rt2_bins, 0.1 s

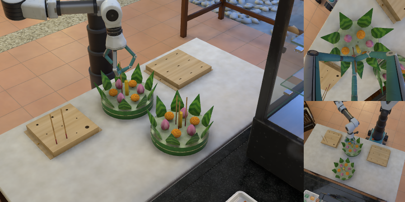R 540 -257 143, 8 2 -100, 98 19 8, 0, tips 0 -5 167, 6 4 167, -5 3 167. Base. Camera 1622 -1030 1056, -59 52 -62, 66 75 -1

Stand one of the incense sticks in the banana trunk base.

0 128 128 127 128 128 128 255 128 128 128 128 128 128 128 128 128 128 128 128
